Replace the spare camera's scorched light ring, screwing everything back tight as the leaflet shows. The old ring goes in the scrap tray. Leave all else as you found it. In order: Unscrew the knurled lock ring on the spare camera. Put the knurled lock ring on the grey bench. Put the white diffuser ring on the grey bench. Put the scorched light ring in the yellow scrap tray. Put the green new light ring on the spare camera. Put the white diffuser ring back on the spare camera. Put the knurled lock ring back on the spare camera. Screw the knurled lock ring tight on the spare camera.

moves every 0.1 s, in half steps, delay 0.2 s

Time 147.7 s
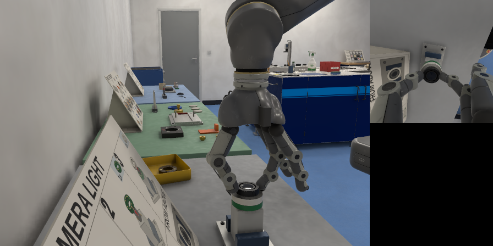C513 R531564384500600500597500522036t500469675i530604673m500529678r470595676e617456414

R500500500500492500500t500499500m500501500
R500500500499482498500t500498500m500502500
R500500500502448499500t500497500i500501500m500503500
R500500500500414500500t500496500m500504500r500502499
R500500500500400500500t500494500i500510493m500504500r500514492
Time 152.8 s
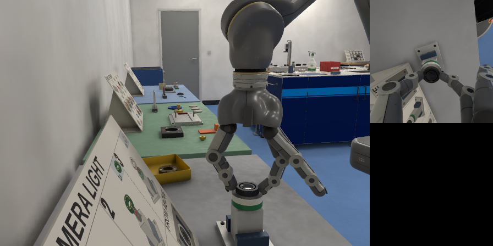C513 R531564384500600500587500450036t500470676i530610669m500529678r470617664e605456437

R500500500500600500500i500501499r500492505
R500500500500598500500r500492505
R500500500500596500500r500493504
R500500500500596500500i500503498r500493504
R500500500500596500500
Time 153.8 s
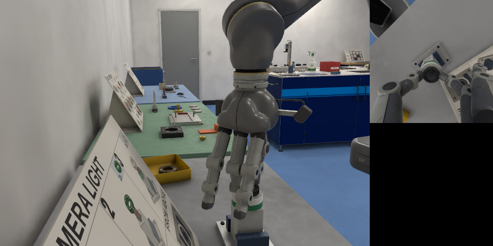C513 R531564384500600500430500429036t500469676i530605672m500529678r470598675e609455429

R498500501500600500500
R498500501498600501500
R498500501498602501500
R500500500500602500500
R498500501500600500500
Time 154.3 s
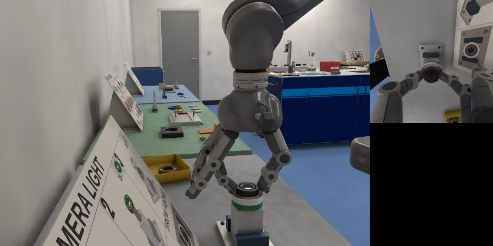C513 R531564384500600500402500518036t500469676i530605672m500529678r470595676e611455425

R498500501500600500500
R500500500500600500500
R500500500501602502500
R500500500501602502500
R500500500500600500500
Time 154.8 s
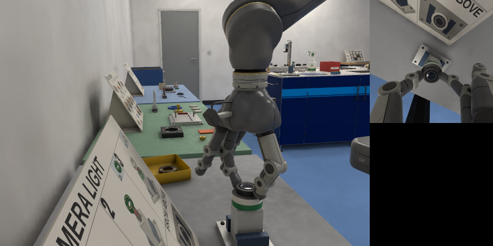C513 R531564384500600500461500592036t500469676i530605672m500529678r470595676e613455421

R500500500500600500500
R500500500500600500500
R500500500500600500500
R500500500500602500500
R500500500500602500500
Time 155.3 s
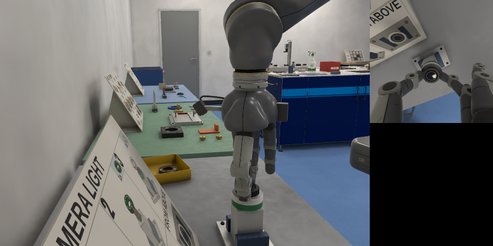C513 R531564384500600500555500583036t500469676i530605672m500529678r470595676e615456417

R500500500500594500500
R500500500500556500500
R500500500500518500500
hold
hold
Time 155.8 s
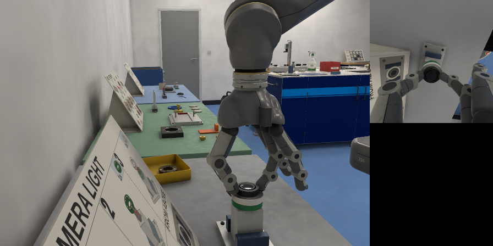C513 R531564384500600500597500523036t500469676i530605672m500529678r470595676e617456414

Rt500515495i500502499m500477492
R500500500500496500500t500505499i500501500m500492498
R500500500500492500500t500499500m500501500
R500500500500482500500t500498500m500502500
R500500500500448500500t500497500m500503500
R500500500500414500500t500496500m500503500
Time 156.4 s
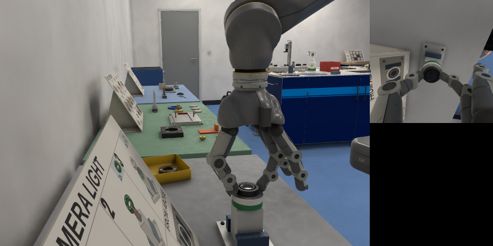C513 R531564384500600500596500527040t500468676i530605672m500531678r470595676e616456414

R498500501500400500500t500494500i500509494m500505500r500514493
R500500500500398500500i500514489m500504500r500517491
R500500500500398500500t500497500i500511492m500502500r500516490
R501500502500398500500i500509493r500516489
R501500502500400500500i500508493r500513490
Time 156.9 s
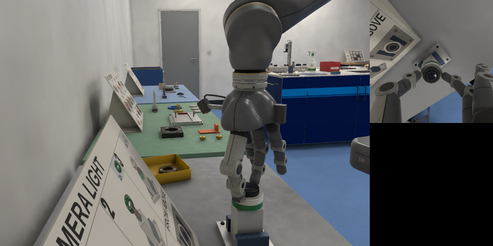C513 R530564384500600500542500591051t500462676i530614666m500536678r470609669e614456418

R500500500500402500500
R500500500500404500500i500504496r500503497
R500500500499404498500i500505496r500503497
R500500500500402500500i500503497r500503497
R500500500500402500500i500504496r500503497
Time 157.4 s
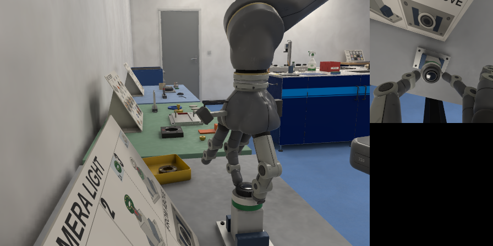C513 R531564384500600500449500586052t500461676i530620661m500537678r470620661e613455423

R500500500500404500500i500502498r500503497
R498500501500404500500r500503497
R501500502502402499500r500503497
R500498500502402499500r500503497
R500500500500404500500r500503497
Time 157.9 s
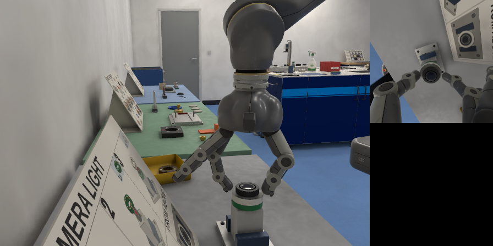C513 R530564384500600500400500507052t500461676i530625657m500537678r470618663e611455426

R500500500500404500500r500504496
R500500500500404500500
R500500500500404500500r500506495
R501500502500402500500
R500500500502402499500
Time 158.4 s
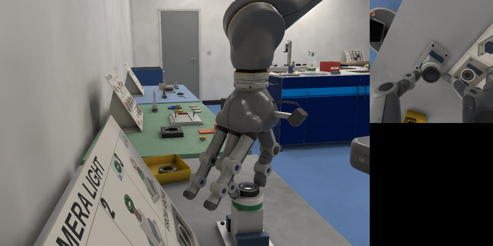C513 R531564384499600500436500423052t500461676i530625657m500537678r470615665e609455430

R500500500502404499500r500505496
R498500501500404500500r500505496
R500500503500404500500r500505496
R500500500500404500500r500504496
R499500498500404500500
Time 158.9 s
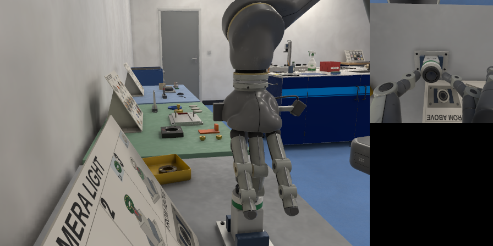C513 R530564384500600500527500404052t500461676i530625657m500537678r470621660e607455434

R500500500500402500500
R500500500500402500500
R500500500500404500500
R500500500500406500500
R500500500500438500500
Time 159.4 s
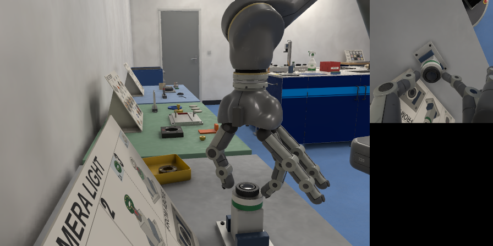C513 R530564384500600500594500466052t500461676i530625657m500537678r470624657e604456438

R500500500500478500500
hold
hold
Rt500505500m500495500
R501498502
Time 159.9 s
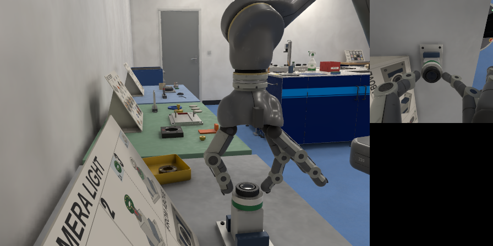C513 R530564384500600499600500503052t500461676i530625657m500537678r470624657e604456439

R501498502500502500500t500505500m500495500
R500500500500504500500t500505500m500495500
R500500500500506500500t500505500m500495500
R500500500500510500500t500501500m500499500
R500500500500528500500t500507498i500497503m500488497r500497502
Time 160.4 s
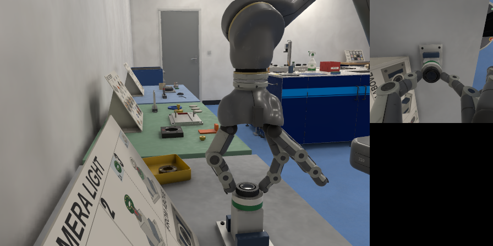C513 R531564384500600499600500501041t500467676i530625657m500531678r470624657e604456439

R500500500500550500500t500514495i500493506m500477492r500493506
R500500500500572500500t500520493i500493506m500470488r500492506
R500500500500590500500i500492506m500471489r500492506
R500500500500598500500t500519494i500492506m500470489r500492506
R500500500500600500500i500492506r500492505
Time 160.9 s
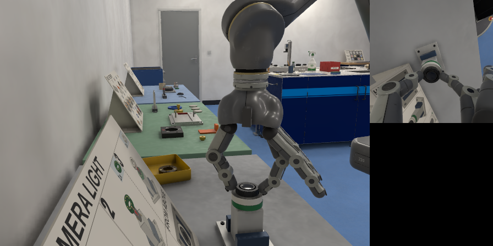C513 R531564384500600500585500447037t500469675i530618663m500529678r470616663e605456436

R500500500500600500500i500492505r500492505
R500500500500598500500i500492505r500492505
R500500500500598500500i500492505r500493504
R500500500500600500500i500492505r500492504
R500500500500600500500i500493503r500493504
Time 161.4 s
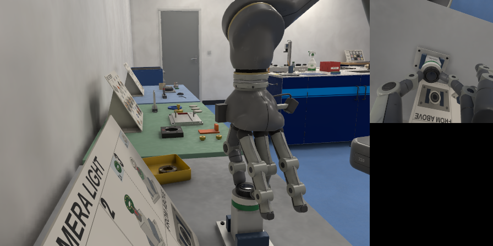C513 R531564384500600500514500401037t500469675i530606671m500529678r470605671e608455432

R500500500500598500500
R500500500500598500500i500497501r500495503
R500500500500600500500i500496502
R500500500500600500500
R500500500500598500500
